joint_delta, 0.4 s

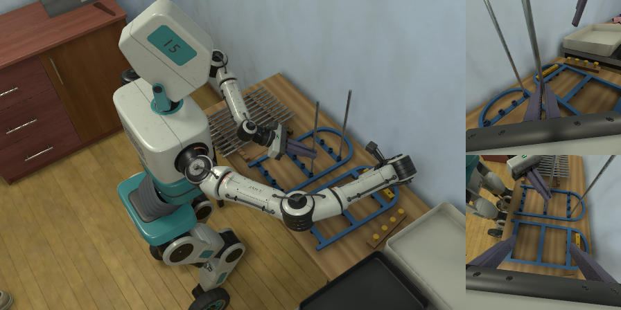R joints 112 68 -110 60 130 -97 -93, 477 -444 961, 2 54 -84, 100 -4 0, 128. L joints 83 -2 -108 99 10 -60 96, 485 -224 867, 69 -58 -42, -64 -77 0, 8. Torso joints 285. Base. Camera -246 -1008 2189, 29 56 -78, 84 -54 -8

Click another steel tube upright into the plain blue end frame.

L477500490487474506506492 B500500500
